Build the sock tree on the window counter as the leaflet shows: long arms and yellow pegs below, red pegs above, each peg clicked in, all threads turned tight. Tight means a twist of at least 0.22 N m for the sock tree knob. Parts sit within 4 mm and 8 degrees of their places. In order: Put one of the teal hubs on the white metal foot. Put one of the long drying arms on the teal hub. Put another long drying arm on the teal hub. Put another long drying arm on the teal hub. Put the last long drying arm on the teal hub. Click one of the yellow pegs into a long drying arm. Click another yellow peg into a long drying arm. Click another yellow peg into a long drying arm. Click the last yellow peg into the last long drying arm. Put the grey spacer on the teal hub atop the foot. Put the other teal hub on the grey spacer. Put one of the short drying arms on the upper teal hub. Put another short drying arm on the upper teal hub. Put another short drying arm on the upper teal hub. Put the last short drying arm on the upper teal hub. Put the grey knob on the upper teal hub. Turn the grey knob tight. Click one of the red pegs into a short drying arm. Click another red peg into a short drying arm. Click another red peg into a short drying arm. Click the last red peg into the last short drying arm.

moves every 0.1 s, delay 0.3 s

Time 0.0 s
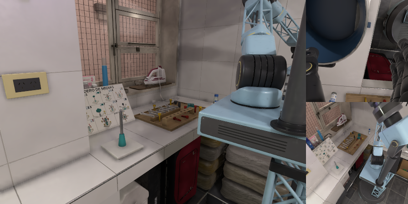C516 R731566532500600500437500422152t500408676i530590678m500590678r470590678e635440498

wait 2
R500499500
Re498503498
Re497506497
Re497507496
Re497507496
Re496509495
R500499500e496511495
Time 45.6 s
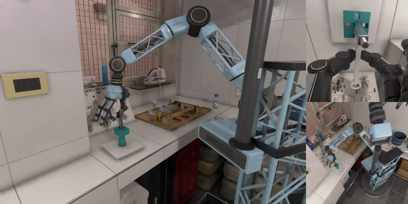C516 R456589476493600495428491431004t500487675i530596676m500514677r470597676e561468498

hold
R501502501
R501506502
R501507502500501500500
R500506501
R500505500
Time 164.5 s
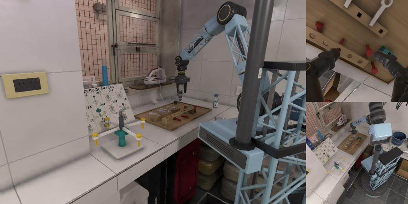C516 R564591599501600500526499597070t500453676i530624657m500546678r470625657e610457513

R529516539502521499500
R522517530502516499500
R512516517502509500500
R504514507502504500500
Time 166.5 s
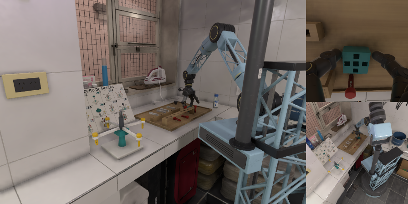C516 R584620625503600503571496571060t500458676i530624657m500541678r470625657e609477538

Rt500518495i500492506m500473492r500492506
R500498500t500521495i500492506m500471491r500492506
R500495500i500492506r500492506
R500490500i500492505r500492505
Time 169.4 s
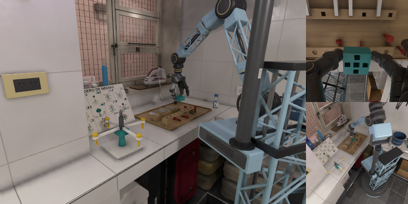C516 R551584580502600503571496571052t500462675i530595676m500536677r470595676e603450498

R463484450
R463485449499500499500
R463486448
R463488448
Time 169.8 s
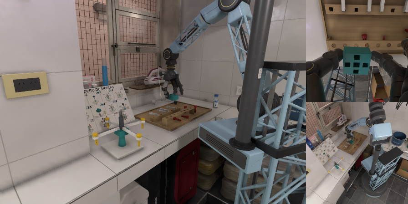C516 R535576559503600503571496571052t500462675i530595676m500536677r470595676e601445486

R463488449
R463488449
R462489448
R462490449
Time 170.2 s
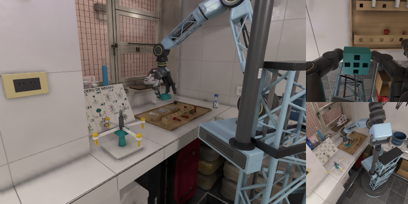C516 R519571536504600503571495570052t500462675i530595676m500536677r470595676e599443477

R463490449
R463491448
R463491448
R463492448
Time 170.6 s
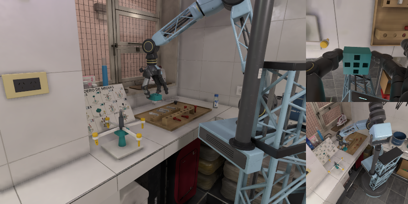C516 R503566514504600503571495570052t500462675i530595676m500536677r470595676e595443471

R463492448499500500500e479507499
R462492448
R463492450
R467495453
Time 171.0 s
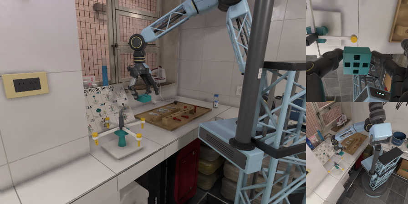C516 R487562492504600503571495571052t500462675i530595676m500536677r470595676e588445468

R473500461
R484507477
R493512491
R499509499
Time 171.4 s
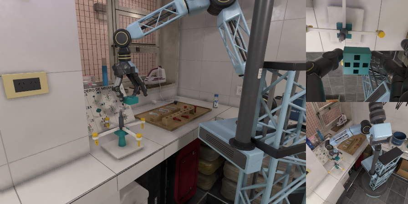C516 R472559470504600503571495570052t500462675i530595676m500536677r470595676e577449467

hold
hold
hold
hold
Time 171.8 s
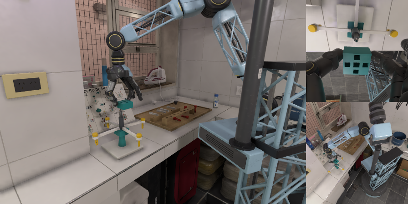C516 R467563464504600502571495571052t500462675i530595676m500536677r470595676e571451466

hold
R496501504
R492503509
R487506514499501499500
R485508515
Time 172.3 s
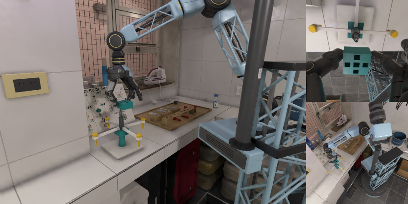C516 R467563464504600502571496571052t500462675i530595676m500536677r470595676e572451466

R489512511
R495514505
R499512501
R500509501
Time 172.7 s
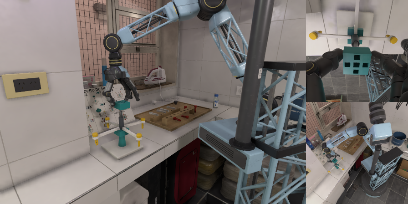C516 R462565469505600501571496570052t500462675i530595676m500536677r470595676e567454469

R500507501
R500505500
hold
R501501500
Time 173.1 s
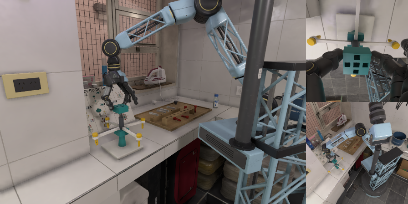C516 R461570470505600501571496570052t500462675i530595676m500536677r470595676e564456470

hold
hold
R500502500500497500500
R499505499500495500500
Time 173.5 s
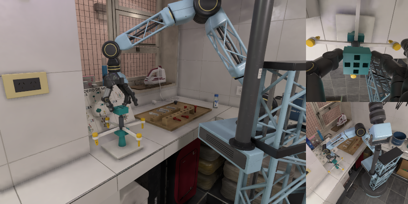C516 R461572470505600501571496570052t500462675i530595676m500536677r470595676e563456471

R499508499500496500500
R500510500
R501510500
R501509500
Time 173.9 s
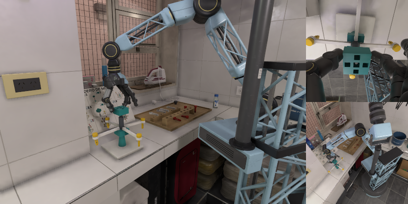C516 R460573470505600502569496573052t500462675i530595676m500536677r470595676e563457471

hold
R500501500
hold
hold
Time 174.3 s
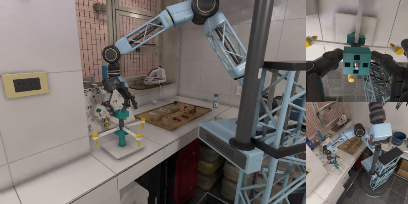C516 R461577470505600502568496574052t500462675i530595676m500537677r470595676e561458471

R500499500t500515497m500477494
Rt500505499m500492499
R500499500t500499500m500500501
Rm500501500
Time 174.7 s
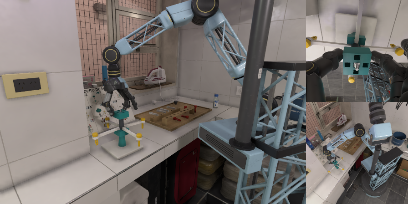C516 R460578470505600502568496574052t500462675i530595676m500537677r470595676e561458471

Rt500499500
R500498500t500499500m500500499
R501493500t500497500i500502499m500502500r500502499
R501486501500499500500t500493500i500511495m500506500r500511494
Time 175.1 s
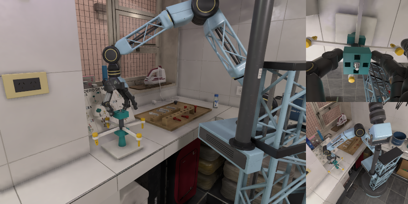C516 R460577470505600502568496574055t500460676i530595676m500539678r470595676e561458471

R503475505499496500500i500516491m500506500r500517491e511494504
R506468512499491500500t500502500i500527482m500498500r500527482e515493507
R511477523498481500500t500508500m500492500
R515491532497472500500t500512500m500488500
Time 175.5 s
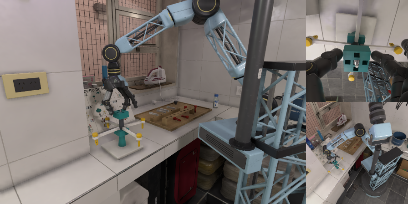C516 R460574470505600502567496574060t500458676i530597675m500541678r470598675e562457471

R517501538497468500500t500512500m500488500
R518505539497467501500t500512500m500489500
R519506539497467501500t500512500m500489500
R519506539498467501500t500502499i500500501m500496499
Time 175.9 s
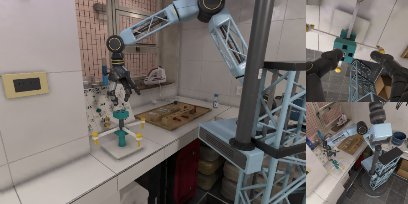C516 R465565479504600500545498589053t500461676i530623658m500537678r470623658e569454476

R518507539498467501500t500508498i500498502m500487496r500496504
R518507539498467501500t500501500i500500501m500499500r500501500
R519508539498467501500t500503501m500498501e515504527
R519508539497467502500t500500501m500501501
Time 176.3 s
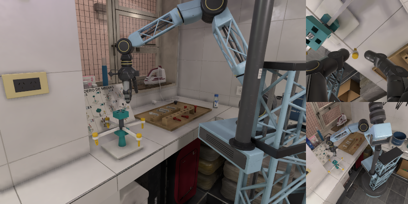C516 R472568496503600498497502600029t500473676i530625657m500525678r470624657e576453485

R519509539497467502500t500508498i500495504m500487496r500498502
R518510539498466502500t500501500i500500499m500500501r500501499
R518511539499466502500t500505499i500499501m500495499r500499500
R518511539499467503500t500498501i500503497m500507502r500502498
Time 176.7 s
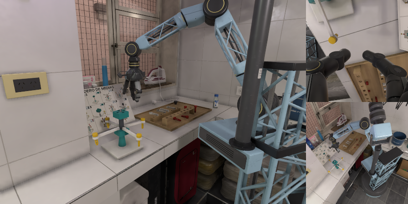C516 R480571512502600496450505586024t500475676i530624657m500522677r470624658e583455496

R519511539498468503500r500503497
R518512539498467503500i500501499e518515533
R518514539499467503500m500502501e519517534
R518514539499467503500
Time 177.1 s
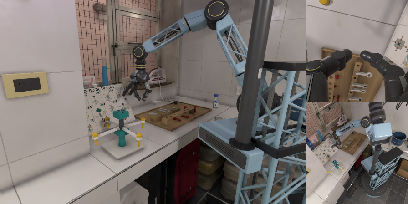C516 R488576529500600494414504551015t500478675i530623658m500517677r470620661e589458507

R518514538499467503500r500504496
R518515539499467504500
R519515539499467504500
R519515539499467504500r500503497
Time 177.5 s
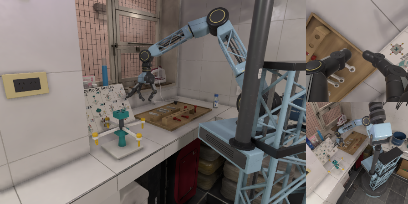C516 R496581546499600491400500503022t500477675i530625657m500522678r470622660e597465521

R517518537499468504500e520528532
R516522535500471504500e519529530
R512529526500479503500
R507533514500487502500r500503497
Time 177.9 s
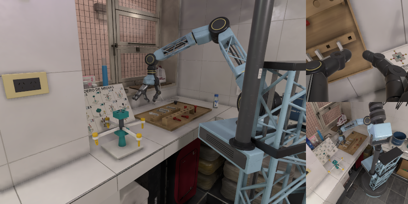C516 R504587563498599489411493455022t500477675i530625657m500522678r470622660e605475535

R502529506
R501519502501499500500
R501508500501500500500r500503497
R500503499
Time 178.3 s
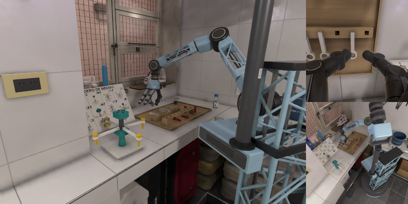C516 R509599574497599487431489428022t500477675i530625657m500521678r470621660e610487546

hold
Rr500503497
R500500500
R500506500r500503497
